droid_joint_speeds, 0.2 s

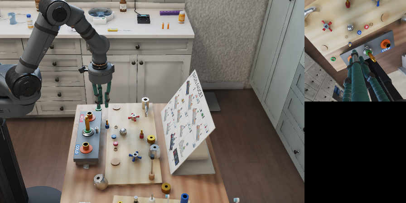R joints 48 -78 25 121 -10 39 3, 434 39 168, -1 -1 -100, 29 -96 0, 26. Torso joints 868. Base. Camera 532 -1168 1093, 9 79 -60, 100 -8 4

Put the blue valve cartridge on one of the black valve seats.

[0.15, -0.19, 0.73, -0.39, 0.17, -0.39, -0.15, 0.80, 0.009, 0.000, 0.000, 0.00]
